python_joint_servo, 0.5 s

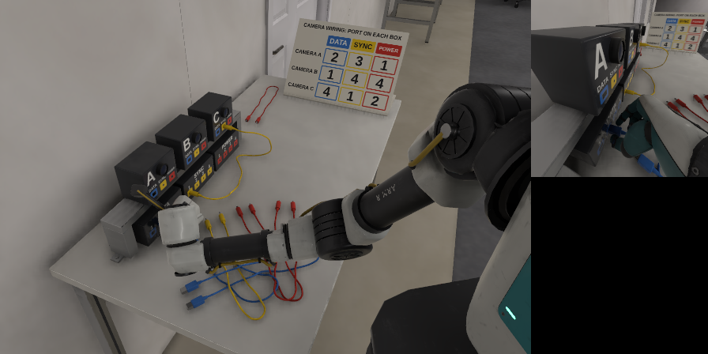R joints 11 28 67 -24 -73 138, 436 -607 37, 46 -34 -82, -55 -83 4, 9, tips 14 30 124, 15 64 126, 7 44 67, -10 41 60, -22 40 54. Torso joints 452. Base. Camera 335 115 722, -15 -77 -62, -98 19 1
arm.servo_j([0.185, 0.485, 1.161, -0.426, -1.268, 2.404])
arm.gripper.move(0.009)
arm.move_thumb(0.014, 0.030, 0.124)
arm.move_index(0.015, 0.064, 0.126)
arm.move_middle(0.007, 0.044, 0.067)
arm.move_ring(-0.010, 0.041, 0.060)
arm.move_little(-0.022, 0.040, 0.054)
torso.move(0.452)
base.move(0.000, 0.000, 0.000)

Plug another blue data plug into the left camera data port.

arm.servo_j([0.023, 0.526, 1.449, -0.367, -1.429, 2.408])
arm.move_thumb(0.015, 0.030, 0.125)
arm.move_index(0.016, 0.065, 0.126)
arm.move_middle(0.006, 0.044, 0.073)
arm.move_ring(-0.010, 0.041, 0.064)
arm.move_little(-0.021, 0.039, 0.059)
